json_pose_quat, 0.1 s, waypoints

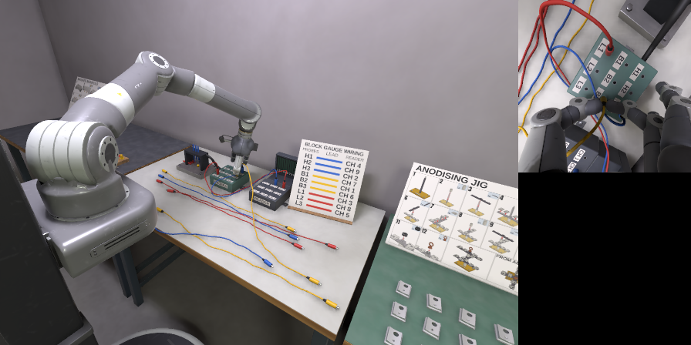R 697 163 79, -7 19 -98, 82 57 5, 4, tips 0 -16 159, 30 95 176, 0 12 161, -30 95 176. Camera -100 -551 667, 70 52 -49, 61 -79 4
{"arm": {"position": [0.697, 0.163, 0.079], "rotation": [0.074, -0.460, -0.882, -0.066], "gripper": 0.004, "thumb": [0.000, -0.016, 0.159], "index": [0.030, 0.095, 0.176], "middle": [0.000, 0.012, 0.161], "ring": [-0.030, 0.095, 0.176]}}

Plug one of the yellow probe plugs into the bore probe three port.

{"arm": {"position": [0.696, 0.163, 0.082], "rotation": [0.071, -0.461, -0.882, -0.064], "gripper": 0.000, "thumb": [0.000, 0.004, 0.145], "middle": [0.000, -0.019, 0.138], "ring": [-0.030, 0.094, 0.177]}}
